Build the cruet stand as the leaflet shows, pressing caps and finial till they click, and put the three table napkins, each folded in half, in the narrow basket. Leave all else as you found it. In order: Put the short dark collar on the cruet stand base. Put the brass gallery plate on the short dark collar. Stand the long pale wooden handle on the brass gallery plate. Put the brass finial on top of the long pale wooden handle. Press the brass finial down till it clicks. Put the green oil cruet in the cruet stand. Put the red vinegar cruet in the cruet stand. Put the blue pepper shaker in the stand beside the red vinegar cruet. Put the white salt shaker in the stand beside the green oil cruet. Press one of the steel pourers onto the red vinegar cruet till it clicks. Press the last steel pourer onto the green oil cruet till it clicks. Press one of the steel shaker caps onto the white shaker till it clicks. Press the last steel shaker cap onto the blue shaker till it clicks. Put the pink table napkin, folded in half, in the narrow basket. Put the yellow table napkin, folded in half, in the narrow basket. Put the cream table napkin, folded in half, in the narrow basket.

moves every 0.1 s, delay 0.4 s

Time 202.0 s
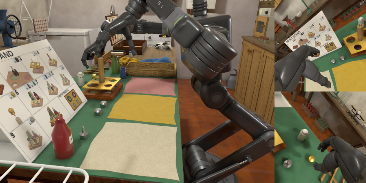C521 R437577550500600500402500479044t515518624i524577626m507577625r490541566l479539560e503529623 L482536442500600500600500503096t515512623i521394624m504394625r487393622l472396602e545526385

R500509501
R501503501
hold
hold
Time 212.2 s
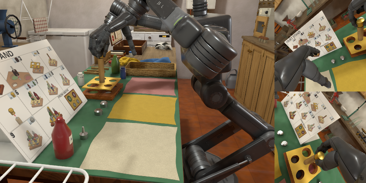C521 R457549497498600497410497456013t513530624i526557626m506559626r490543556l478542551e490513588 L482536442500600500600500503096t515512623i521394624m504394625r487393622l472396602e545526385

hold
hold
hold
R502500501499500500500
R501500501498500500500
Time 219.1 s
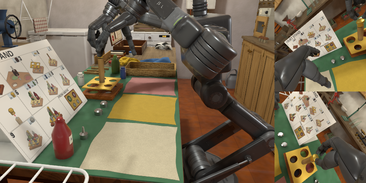C521 R457539497500600500411500455012t515533624i524558626m506560625r490540566l479539559e490508586 L482536442500600500600500503096t515512623i521394624m504394625r487393622l472396602e545526385

Rt499504500
Rt500504500i500499499m500499500
Rt501508497i499495498m500496498r500500499l500500499
Rt502514494i498493497m499493496r500500497l500500498
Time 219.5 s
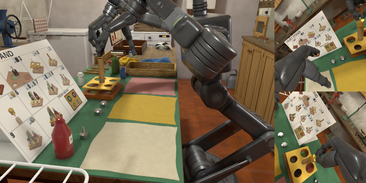C521 R457539497500600500411500455000t516538624i524552626m506554625r490540566l479539559e490508586 L482536442500600500600500503096t515512623i521394624m504394625r487393622l472396602e545526385

Rt502514494i498493497m499492496l501500497
Rt500505499i499498499m500497499r500500497
R501500501t500501500m500499500r500500497l501500497
R501501501i499499500r500500497l500500498
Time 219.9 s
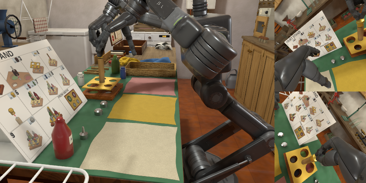C521 R457539497500600500411500455000t515541624i524550625m506551625r490540566l479539559e490508586 L482536442500600500600500503096t515512623i521394624m504394625r487393622l472396602e545526385

R501501501r500501498l500501499
R501501501
R501501501l500501500
R501501501
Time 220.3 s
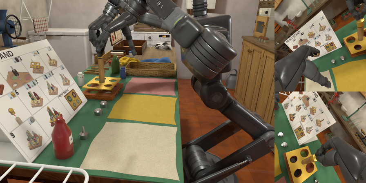C521 R457539497500600500411500455000t515542624i524550625m507550625r490540562l480539556e490508586 L482536442500600500600500503096t515512623i521394624m504394625r487393622l472396602e545526385

R501501501
R501501501
R501501501
R502502501
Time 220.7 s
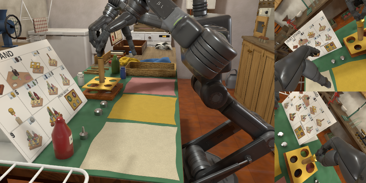C521 R457540497500600500411500455000t515541624i523550626m506550625r490541560l479540555e490509586 L482536442500600500600500503096t515512623i521394624m504394625r487393622l472396602e545526385

hold
R501499501
hold
hold
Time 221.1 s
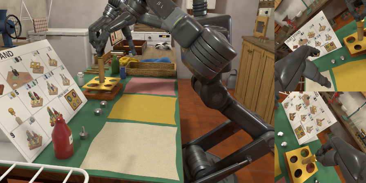C521 R457541497500600500411500455000t515541624i523550626m506550625r490541560l479540555e490509586 L482536442500600500600500503096t515512623i521394624m504394625r487393622l472396602e545526385

hold
hold
hold
hold
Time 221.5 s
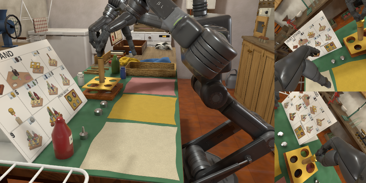C521 R457541497500600500411500455000t515541624i523550626m506550625r490541560l479540555e490509586 L482536442500600500600500503096t515512623i521394624m504394625r487393622l472396602e545526385

R501500501
R502501501
R502502501
R501503501
R501504501
Rt501507498i499496498m500497499r499500501
R502505501t502515494i498493497m499494497r499501500
R502506501t503521491i497490495m499491495r500501498l500501499
R501507502l500500498
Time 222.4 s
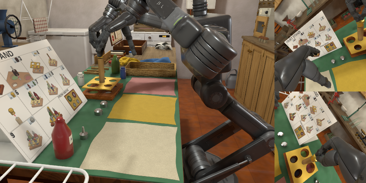C521 R457541497500600500411500455000t515541624i523550626m506549624r490541560l479540555e490509586 L482536442500600500600500503096t515512623i521394624m504394625r487393622l472396602e545526385

R500508502m500492496r500501497l500501498
Rl500501498
R500509502t503519492i498490496r499501498l500501498
R500510502
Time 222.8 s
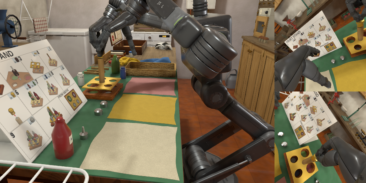C521 R457541497500600499411499455000t514543624i523549625m505548624r490542559l479541554e490509586 L482536442500600500600500503096t515512623i521394624m504394625r487393622l472396602e545526385

Rr500501499
R500512501
hold
R500513501i497492496
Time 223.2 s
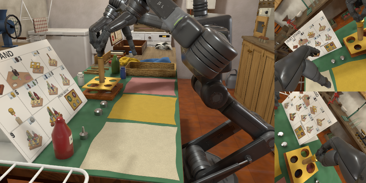C521 R457542497499600499411499455000t515543624i524549625m507548624r490543557l478542552e490510586 L482536442500600500600500503096t515512623i521394624m504394625r487393622l472396602e545526385

R500514501
R500515501
R500516501
R500517501
R499500501500500500500
R499500501501500499500
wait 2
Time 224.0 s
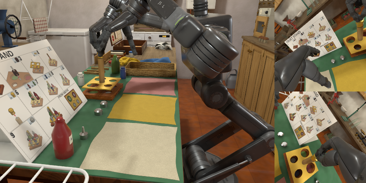C521 R457542497499600499411499455000t515543623i524548625m507549624r490543556l478542551e490510586 L483536442500600500600500503096t515512623i521394624m504394625r487393622l472396602e545526385

hold
hold
R501498501500501500500
R501496501t502517493i497492497m499493496
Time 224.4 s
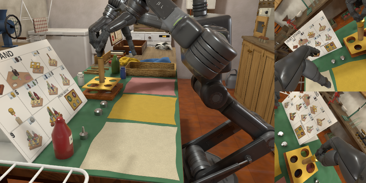C521 R457542497500600500411500455000t515544623i524549625m507549624r490543556l478542551e490510586 L482536442500600500600500503096t515512623i521394624m504394625r487393622l472396602e545526385

R501495501t501506496i499500499m499501499r500499501l500499501
R501497501500500500500t500488500i500514501m500515501r500498506l501498505
Rt500475501i501524501m500521502
Rt500475501i501520501m500522501r500499504l501499507
Rt500484501i499514500m499514501r500500502
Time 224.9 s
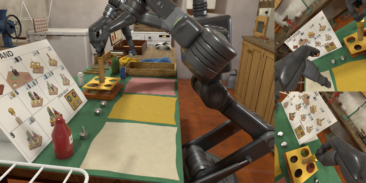C521 R457541497500600500410500456000t516544623i525549625m507549624r490543556l478542551e490509585 L482536442500600500600500503096t515512623i521394624m504394625r487393622l472396602e545526385

Rm499507500r500500502l500499502
Rr500500502l500500501
Rt499500500m500500499r500500502
hold
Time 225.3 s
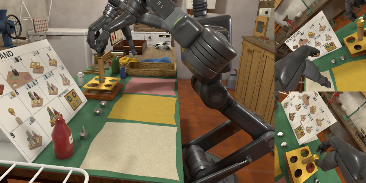C521 R457541497500600500410500456030t516524624i525570626m507569626r490541562l479539557e490509585 L482536442500600500600500503096t515512623i521394624m504394625r487393622l472396602e545526385

Rr500499501
R501500502r500499501
R501502502
R501505501
R501508501
R501510501
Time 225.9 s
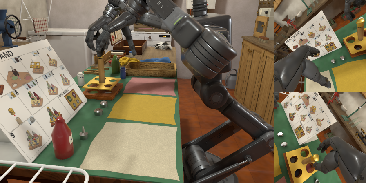C521 R457541497500600500410500456042t515519624i524575626m506575625r490541565l479539560e490509585 L482536442500600500600500503096t515512623i521394624m504394625r487393622l472396602e545526385

R500510501
R500509501 L501499501
R501508501
R501506501
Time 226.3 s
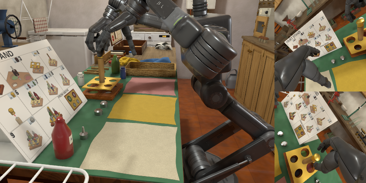C521 R457543497500600500410500456041t515519624i524575626m506575625r490540566l479539560e490510586 L482536442500600500600500503096t515512623i521394624m504394625r487393622l472396602e545526385

R501504502
hold
hold
Rt500502500i500496499m500498500
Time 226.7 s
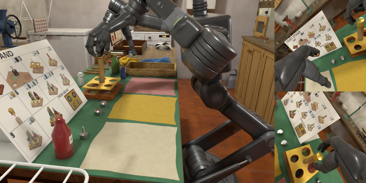C521 R457547497500600500410500456041t515519624i524575626m506575625r490540566l479539560e489513586 L482536442500600500600500503096t515512623i521394624m504394625r487393622l472396602e545526385

Rt500505500i500494499m500496500
Ri500494500
Rt500504500m500496500
Rt500504500i500496500m500496500
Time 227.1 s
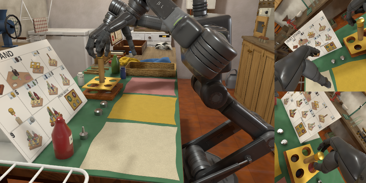C521 R457549497500600500410500456041t515519624i524575626m506575625r490540566l479539560e489514586 L482536442500600500600500503096t515512623i521394624m504394625r487393622l472396602e545526385

Ri500495500m500496500
Rt500504500i500495500m500496500
Rt500504500i500495500m500496500
Rt500504500i500495500m500496500
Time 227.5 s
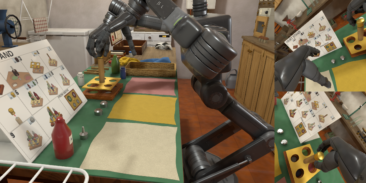C521 R457549497500600500410500456031t515524624i524569625m506570625r490540566l479539560e489514586 L482536442500600500600500503096t515512623i521394624m504394625r487393622l472396602e545526385

Rt500499500i500495500m500496500
Ri499500500m500496501
Rm500496501
R501499501i500501499m500495500
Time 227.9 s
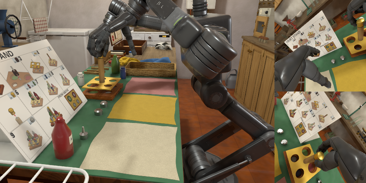C521 R457549497500600500410500456022t515527624i524563626m506565625r490540566l479539560e489514586 L482536442500600500600500503096t515512623i521394624m504394625r487393622l472396602e545526385

Rt500504499i500497499m500498499
Rt501509499i500494499m500497498r500500499l500500499
Rt501509498m500497498r500500497l501500497
Rt501510498i499494499m500495498
Rt501511497i499494498m500494497r500500497
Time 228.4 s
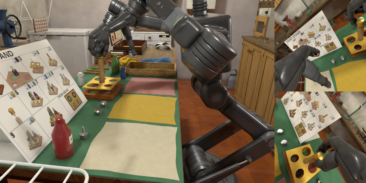C521 R457549497500600500410500456021t515526624i524563625m506560626r490540566l479539560e489514586 L482536442500600500600500503096t515512623i521394624m504394625r487393622l472396602e545526385

Ri499493498r500500497l500500498 L501499501
Rl500500498
Rr500500497l500500498
Rr500500497l500501498
hold
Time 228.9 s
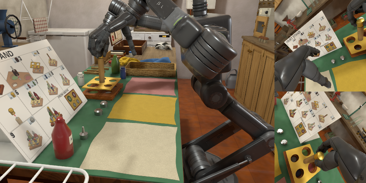C521 R457549497500600500410500456017t515528624i524561626m506560625r490540562l479539556e489514586 L482536442500600500600500503096t515512623i521394624m504394625r487393622l472396602e545526385

R501498501t501511497r500501498l500501498
R501497501
hold
R501496501m500495498r499501499l500501498
Rt501513497i498493498
Rt501515496i498492497m499494497r500501499
Rt501517495i498491496m499493496r500502499
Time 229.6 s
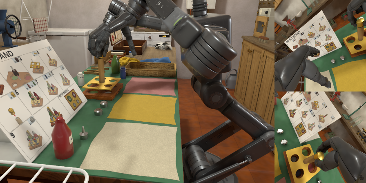C521 R457549497500600500410500456017t515528624i524561626m506560625r490541557l478541552e489514586 L482536442500600500600500503096t515512623i521394624m504394625r487393622l472396602e545526385

hold
R501499501t501511497i499493498m500495498
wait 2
R501498501
hold
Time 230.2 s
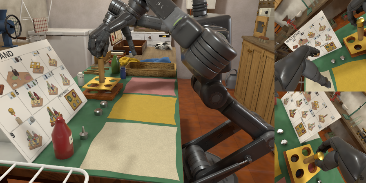C521 R457549497500600500410500456017t515528624i524560625m506559625r490543556l478542551e489514586 L482536442500600500600500503096t515512623i521394624m504394625r487393622l472396602e545526385

hold
Rt501506499i499497499m500498499
Rt500501500i500501500m500500501
Rt500499500m500501500
Rt500499500i500501500m500502500
Rt500498500i500502500m500502499
Rt500497500i500503500m500503500
Rt500492500i500510500m500510500r500498504l500499503
Rt500490500i500513500m500514500r500499504
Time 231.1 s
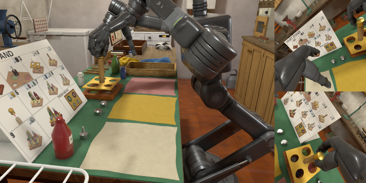C521 R457549497500600500410500456021t515526624i524562626m506561626r490543556l478542551e489514586 L482536442500600500600500503096t515512623i521394624m504394625r487393622l472396602e545526385

Rt500494500r500498507l501498506
Rl501499503
Rr500500503l500500502
Ri499500500r500500502l500500502
Rr500500502
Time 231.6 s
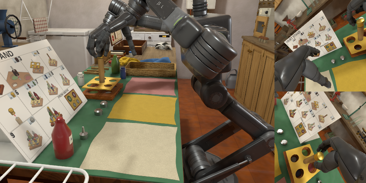C521 R457549497500600500410500456037t515519625i524571626m506571626r490542559l478541553e489514586 L482536442500600500600500503096t515512623i521394624m504394625r487393622l472396602e545526385

hold
Rr500500502l500500502
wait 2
R501493501
R501486501t500498500i500502500m500502500
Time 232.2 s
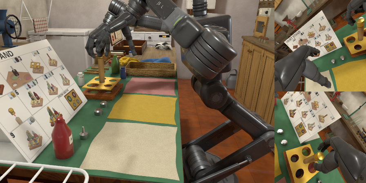C521 R457549497500600500410500456045t515517624i523576626m506577625r490541566l478539559e489514586 L482536442500600500600500503096t515512623i521394624m504394625r487393622l472396602e545526385

R501477502
R502471505i500502500m500502500
R503474515499497500500t500497500i500503500m500503500
R503481526498495499500t500498500m500502500
R504492536498493498500t500495500i500505500m500504500
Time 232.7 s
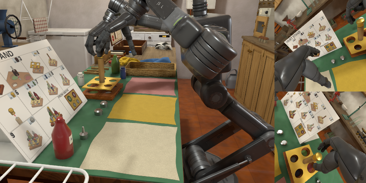C521 R457545497500600500410500456047t515516624i523577626m506578625r490541566l478540559e489513586 L482536442500600500600500503096t515512623i521394624m504394625r487393622l472396602e545526385

R505499542498492498500t500498500i500502500m500502500e511508542
R506501545498491499500t500495500i500505500m500505500e514512545
R506501546498491499500t500498500i500502500m500502500e516515543
R506502545498491498500t500494500i500506500m500506500e518516540
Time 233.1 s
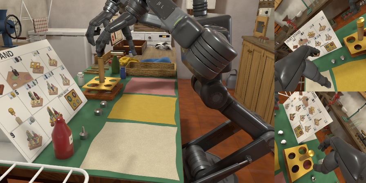C521 R458535505501600498413500451052t515513624i523580626m506580625r490541566l478540559e491509591 L482536442500600500600500503096t515512623i521394624m504394625r487393622l472396602e545526385

R505502545497491498500t500497500i500502500m500502500e521515539
R505505544497491497500t500495500i500504500m500505500
R505507544498491497500
R505508544498491498500i500503500
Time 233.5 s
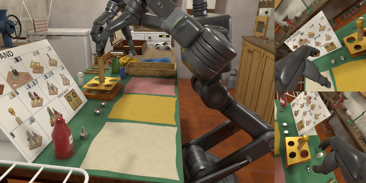C521 R459536524503600496420500440061t515509625i523585626m506585625r490541566l478540559e496515610 L482536442500600500600500503096t515512623i521394624m504394625r487393622l472396602e545526385

R506510543498490497500t500498500m500502500
R506511544498490497500
R505510543498491497500t500498500i500502500
R504511544498491497500m500501500
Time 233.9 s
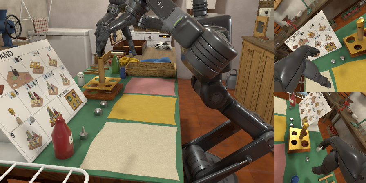C521 R461539543507599492429500429070t515504625i523589626m506590625r490541566l478540559e506522626 L482536442500600500600500503096t515512623i521394624m504394625r487393622l472396602e545526385

R505512543498490497500m500501500e522506516
R505513540499491497500m500501500
R505515536499492498500
R503521525499494498500
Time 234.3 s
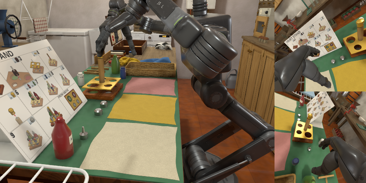C521 R463544562513599491440500420074t515502625i524591626m506591625r490541566l478540559e516528637 L482536442500600500600500503096t515512623i521394624m504394625r487393622l472396602e545526385

R502524513499497499500
R501520505
R502514502
R501507500
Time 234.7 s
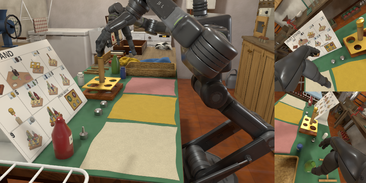C521 R465551578517598490451500413075t515502625i524592626m506592625r490541566l478540559e525532644 L482536443500600500600500503096t515512623i521394624m504394625r487393622l472396602e545526385

hold
hold
hold
hold
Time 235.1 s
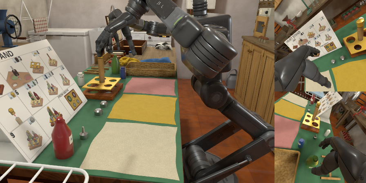C521 R465559581518598490452500412075t515502625i524592626m506592625r490541566l478540559e529535646 L482536442500600500600500503096t515512623i521394624m504394625r487393622l472396602e545526385

hold
R501498498
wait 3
R501502500
R501505500
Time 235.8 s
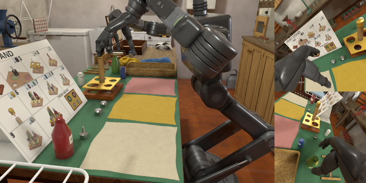C521 R465559580518598490452500412075t515502625i524592626m506592625r490541566l478540559e528535645 L482536443500600500600500503096t515512623i521394624m504394625r487393622l472396602e545526385

R502510500t501504500m500498500r500500499l501500500
R501513500t500501500m500499500r500499500
R501516500t500503500m500498500
R501518501501499500500t500508500i500496500m500495499r500500497l500500498
R501517500t501500500i500502500m500499500r500501500l500499500
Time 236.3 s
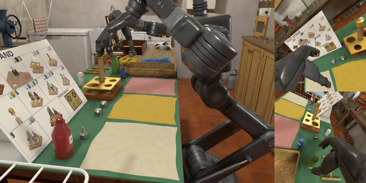C521 R465560580518598490452500412075t515502625i524592626m506592625r490541566l478540559e529535645 L482536442500600500600500503096t515512623i521394624m504394625r487393622l472396602e545526385

R501515500t500497500i500499500m500501500r500500501
R501511500
R501506500
R501502500m500501500
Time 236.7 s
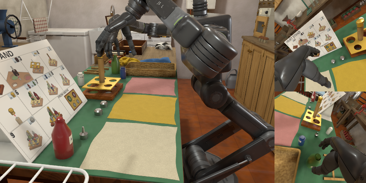C521 R465568580519598490453500412070t515506625i524591626m506589625r490540566l479540559e530537646 L482536442500600500600500503096t515512623i521394624m504394625r487393622l472396602e545526385

hold
hold
hold
R501500500t500501500i500501500m500499500
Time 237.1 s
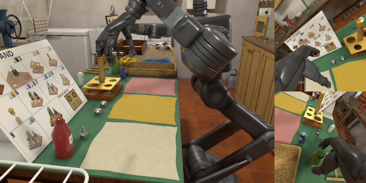C521 R465573580519598491453501412072t515503625i523590626m506590625r490540566l479539559e530539646 L482536443500600500600500503096t515512623i521394624m504394625r487393622l472396602e545526385

R501502500t500507500i500498500m500496500r500500498l500501499
R501504500t500501500i500501500m500499500r500500499l500501500
R501505500t500505500i500498500m500497500
R501505500t500498500i500499500m500501500r500500501l500500501
R501504500
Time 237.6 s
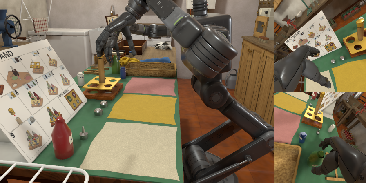C521 R465573580519598491453501412072t515504625i523591626m506590625r490540566l479539559e530539646 L482536442500600500600500503096t515512623i521394624m504394625r487393622l472396602e545526385

R501504500499501501500t500499500i500502500m500501500e503499502
R501505500t500499500i500500499e503499502
R501504500t500501500i500501500m500499500e501499501
R501504500t500506500i500497500m500496500r500500499l501500499
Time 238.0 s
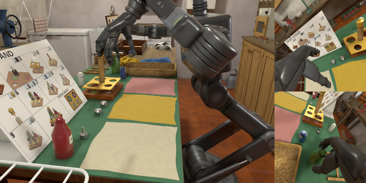C521 R465576580519598491453501412067t515507625i523589626m506588625r490540566l479539560e530540646 L482536442500600500600500503096t515512623i521394624m504394625r487393622l472396602e545526385

R501503500t500499500i500499500m500499500r499500500l501500500
Rm500501500
hold
hold
